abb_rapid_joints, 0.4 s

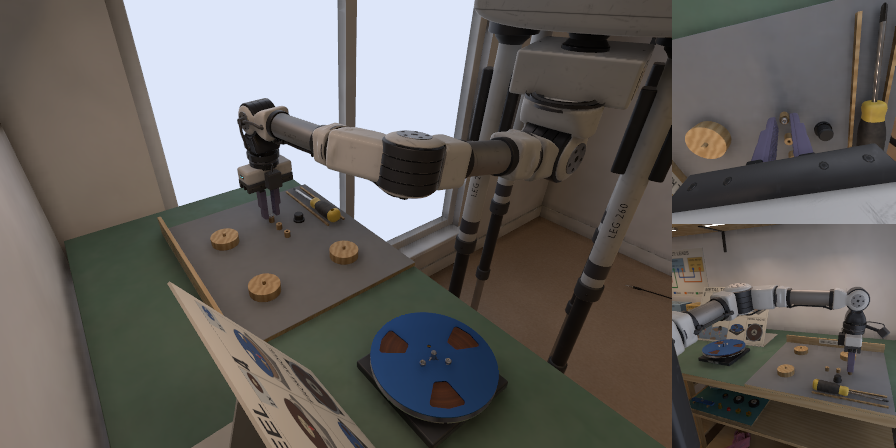R joints 16 99 92 85 80 89 5, 545 -490 39, 0 0 -100, -97 25 0, 18. Torso joints 548. Camera 1074 124 520, -66 -52 -55, -61 79 -1
MoveAbsJ [15.7,99.5,92.5,84.5,80.3,88.8,4.8], vmax, fine, tool0;
g_MoveTo 18.4;
Set_torso [547.9];

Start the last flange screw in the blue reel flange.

MoveAbsJ [15.7,99.3,92.6,84.6,80.4,88.6,4.7], vmax, fine, tool0;
g_MoveTo 0.4;
